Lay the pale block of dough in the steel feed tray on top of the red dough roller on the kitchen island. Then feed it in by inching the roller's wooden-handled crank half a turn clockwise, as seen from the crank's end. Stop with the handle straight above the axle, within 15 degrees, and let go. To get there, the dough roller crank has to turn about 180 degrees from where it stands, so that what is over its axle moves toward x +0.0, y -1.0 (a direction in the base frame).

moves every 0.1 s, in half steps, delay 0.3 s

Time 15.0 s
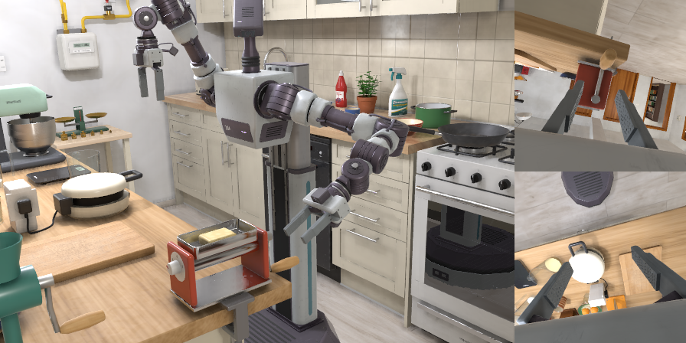C516 R416557662500600500558500419104e430492724 L515632542427544448558500419054e593592637

L467534478
L473518480
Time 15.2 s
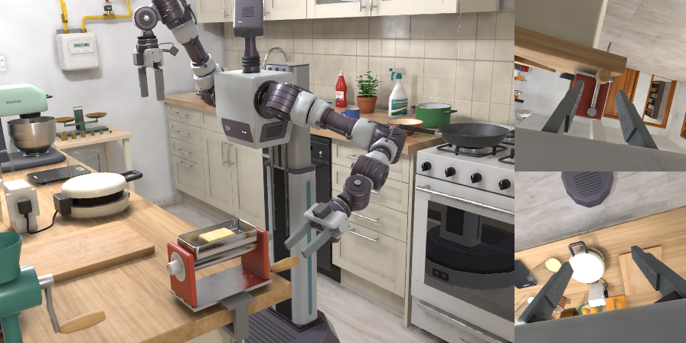C516 R417557662500600500558500419104e430492724 L514638541426542447558500419054e593594637

L480510487498498499471
L488504493
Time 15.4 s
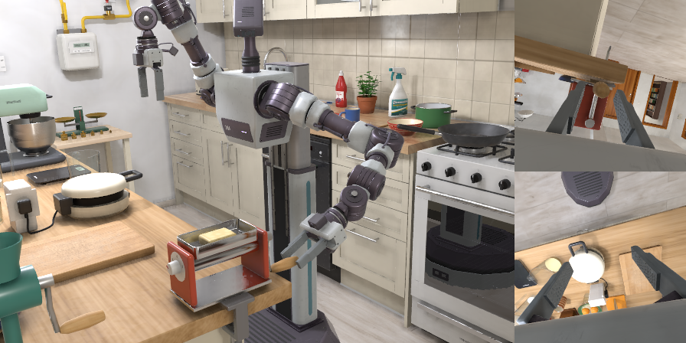C516 R416557662500600500558500419104e430492724 L510643537426542448558500418046e588597632

L493502500500500500500
hold
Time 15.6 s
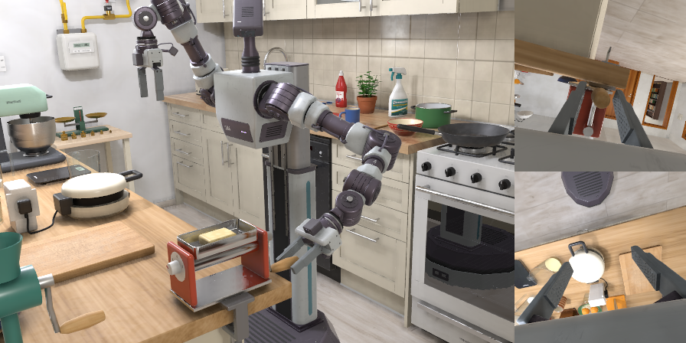C516 R416557662500600500558500419104e430492725 L508645535426542447558500419041e587598630

hold
L503498500498500499500
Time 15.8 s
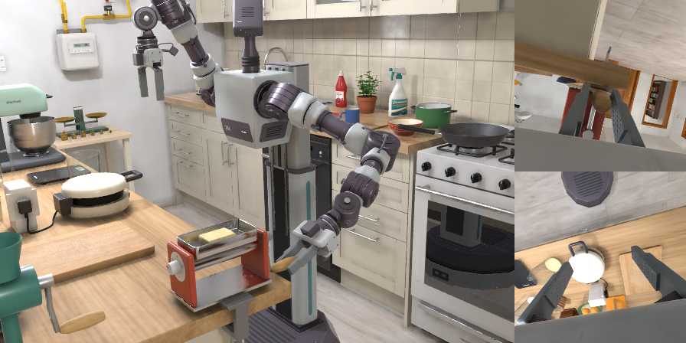C516 R416557662500600500558500419104e430492725 L507645535427542447559500419027e586598629

L505496496494500495500
L509496492487500490500
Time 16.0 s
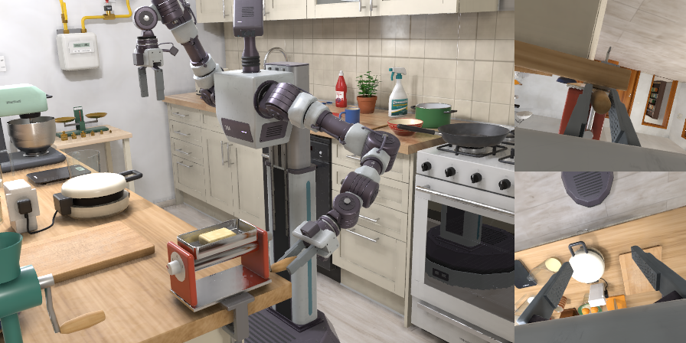C516 R416557662500600500558500419104e430492725 L507645535426542447558500419027e586598629

L514496485481500486500
L518494476472500481500
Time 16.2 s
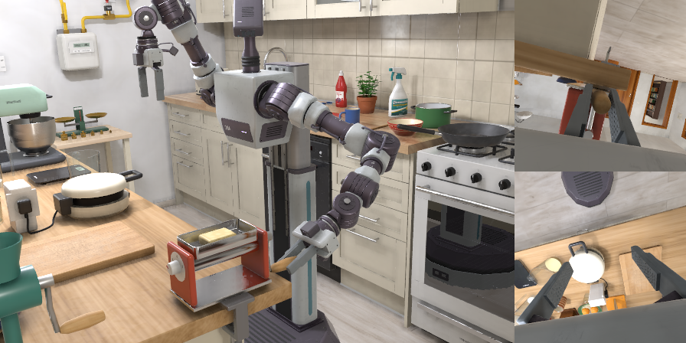C516 R416557662500600500558500419104e430492725 L507645535426542447558500419026e586598629

L520492473467500478500
L522488471465500476500
